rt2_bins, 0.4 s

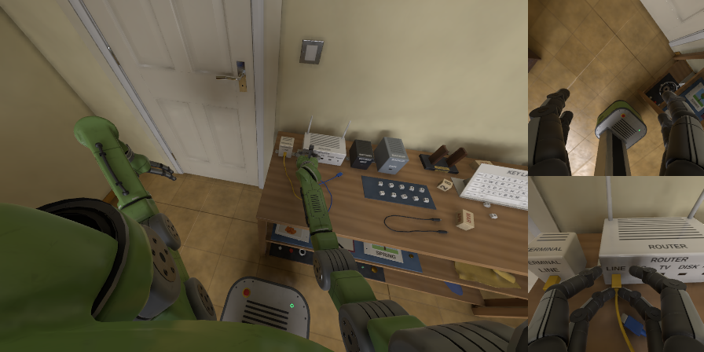R 736 -49 57, 87 1 -50, 1 -100 1, 37, tips 18 -26 147, 18 27 147, -18 10 147, -18 -9 147. L 365 510 164, 8 0 -100, 70 -71 5, 126, tips 18 74 147, 18 -74 147, -18 -74 147, -18 74 147. Base. Camera 100 19 706, 58 14 -80, 23 -97 0

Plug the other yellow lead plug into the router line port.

0 126 128 128 128 128 128 180 128 128 128 128 128 128 128 128 128 128 128 128 128 128 128 128 128 128 0 128 128 128 128 128 128 128 128 128 128 128 128 128 128 128
